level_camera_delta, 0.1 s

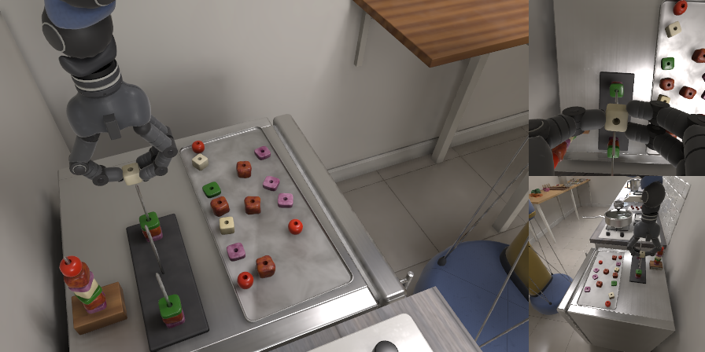R -222 511 467, 0 100 0, 94 0 35, 22, tips 0 -24 158, 15 20 160, -15 21 160. Camera 1548, -1 74 67, 100 1 0

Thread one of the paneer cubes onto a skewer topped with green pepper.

R499517501500500500485t500502498i500497499m500498499
